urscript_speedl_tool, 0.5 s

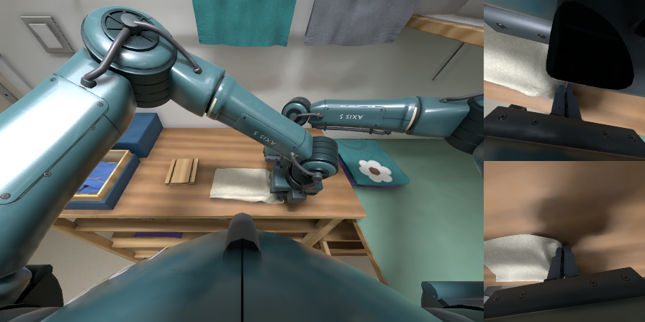R 111 411 303, -10 97 -21, 99 10 0, 4. L 116 412 239, -10 97 21, 100 10 0, 3. Base. Head 0 48. Camera 427, 0 74 67, 100 0 0

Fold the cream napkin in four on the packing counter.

speedl(in_tool([-0.002, -0.005, -0.011, -0.07, 0.01, 0.03]), a=5) # right
rq_move(241) # right
speedl(in_tool([0.003, -0.006, -0.013, -0.07, 0.00, -0.02]), a=5) # left
rq_move(255) # left
set_base([0.000, 0.000, 0.000])
set_head([0.00, 0.00])
